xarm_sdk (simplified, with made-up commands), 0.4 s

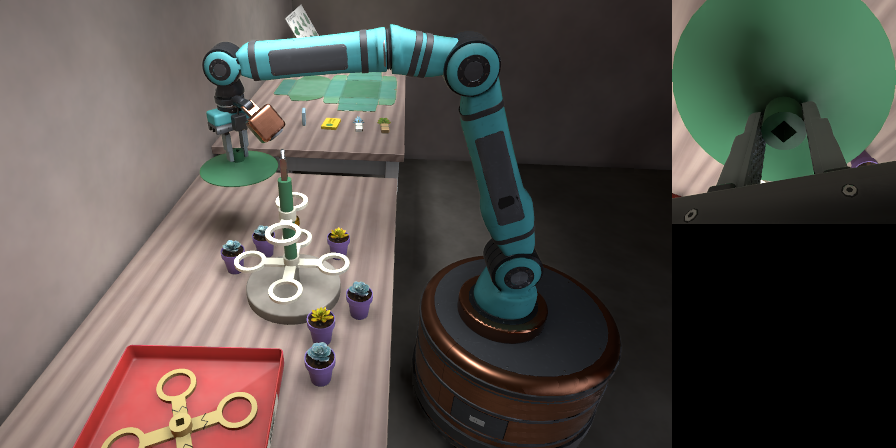R 790 -201 237, 0 0 -100, -89 -45 0, 31. Base. Camera 779 913 747, -18 -81 -56, -97 22 -1
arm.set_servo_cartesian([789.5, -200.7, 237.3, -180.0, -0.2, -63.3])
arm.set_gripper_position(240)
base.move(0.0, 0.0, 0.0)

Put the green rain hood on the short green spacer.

arm.set_servo_cartesian([769.8, -119.3, 319.9, -179.9, -0.1, -58.5])
arm.set_gripper_position(194)
base.move(0.0, -0.1, 0.0)
